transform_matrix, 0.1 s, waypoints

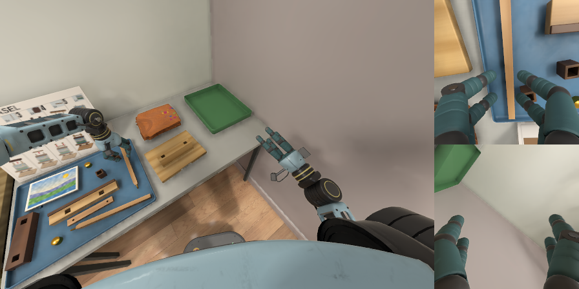R 406 -241 250, 91 40 14, -37 61 70, 112, tips 19 -66 131, 19 66 131, -19 66 131, -19 -66 131. L 546 355 78, -1 0 -100, -36 93 0, 27, tips 19 22 131, 19 -22 131, -19 -22 131, -19 21 131. Base. Camera 125 -12 636, 58 -10 -81, -17 -99 0
right matrix: -0.196 -0.374 0.907 0.406 0.683 0.611 0.400 -0.241 -0.704 0.698 0.136 0.250; gripper: 0.112; thumb: 0.019 -0.066 0.131; index: 0.019 0.066 0.131; middle: -0.019 0.066 0.131; ring: -0.019 -0.066 0.131
left matrix: -0.933 -0.359 -0.008 0.546 -0.359 0.933 -0.003 0.355 0.009 0.000 -1.000 0.078; gripper: 0.027; thumb: 0.019 0.022 0.131; index: 0.019 -0.022 0.131; middle: -0.019 -0.022 0.131; ring: -0.019 0.021 0.131
base: 0.000 0.000 0.000

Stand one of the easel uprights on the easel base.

right matrix: -0.198 -0.373 0.907 0.406 0.686 0.608 0.400 -0.242 -0.700 0.701 0.135 0.249
left matrix: -0.910 -0.415 -0.002 0.547 -0.415 0.910 0.002 0.360 0.001 0.002 -1.000 0.074; ring: -0.019 0.022 0.131
